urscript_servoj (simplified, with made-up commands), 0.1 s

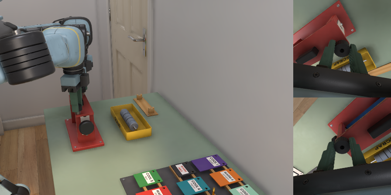R joints 137 20 -102 110 -75 80 99, 420 -38 953, 0 0 -100, 21 98 0, 29. L joints 118 35 -81 119 94 -98 -126, 418 122 952, 0 0 -100, 50 87 0, 28. Torso joints 383. Base. Camera 563 -939 1381, 9 91 -41, 100 -10 0
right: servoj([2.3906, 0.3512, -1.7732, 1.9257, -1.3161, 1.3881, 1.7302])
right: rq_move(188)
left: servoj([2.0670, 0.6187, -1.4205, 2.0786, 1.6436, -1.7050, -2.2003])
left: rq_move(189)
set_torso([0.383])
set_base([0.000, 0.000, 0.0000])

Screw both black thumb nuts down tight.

right: servoj([2.4080, 0.3462, -1.7900, 1.9228, -1.3035, 1.3726, 2.0047])
right: rq_move(202)
left: servoj([2.0631, 0.6213, -1.4101, 2.0805, 1.6384, -1.7072, -2.4827])
left: rq_move(201)
